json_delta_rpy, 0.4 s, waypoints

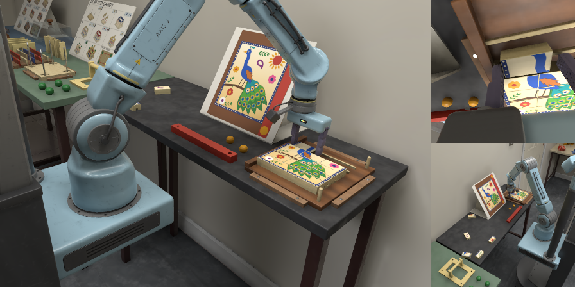R 496 -218 39, 0 1 -100, 0 -100 -1, 64. Base. Camera -249 -681 443, 63 64 -45, 73 -68 4

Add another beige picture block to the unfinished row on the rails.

{"arm": {"position": {"x": -6.5, "y": 56.4, "z": 29.7}, "rotation": {"roll": 0.0, "pitch": -0.1, "yaw": 0.0}}, "base": {"forward": 0.0, "left": 0.2, "turn_left": 0.0}}
